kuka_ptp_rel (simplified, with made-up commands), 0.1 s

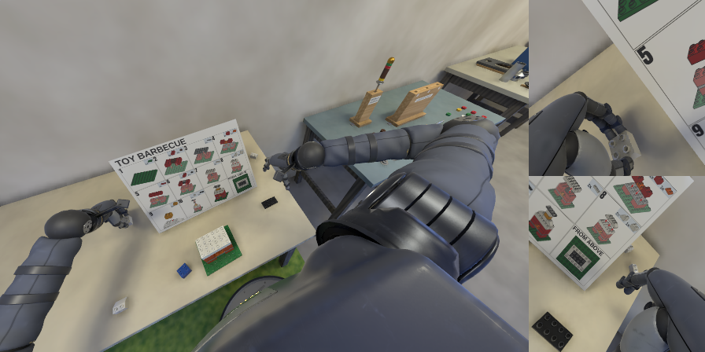R joints 1 83 -30 133 31 -51 61, 402 -319 124, 0 0 -100, 100 6 0, 96, tips 15 -13 123, 24 106 124, 6 107 125, -10 40 66, -22 39 60. L joints 36 34 -44 92 27 -67 36, 606 204 73, 0 0 -100, -100 7 0, 26, tips 15 -25 124, 23 -65 125, 6 -65 125, -10 -42 56, -22 -41 51. Torso joints 700. Base. Head -37 53. Camera 110 -44 663, 48 -36 -80, -60 -80 0

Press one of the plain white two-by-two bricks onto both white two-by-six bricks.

R: PTP_REL {A1 0.04, A2 -0.06, A3 0.00, A4 -0.05, A5 0.05, A6 -0.02, A7 -0.08}
L: PTP_REL {A1 -0.86, A2 1.13, A3 0.46, A4 5.62, A5 -0.26, A6 -3.81, A7 2.19}
L: GRIP(11.3)
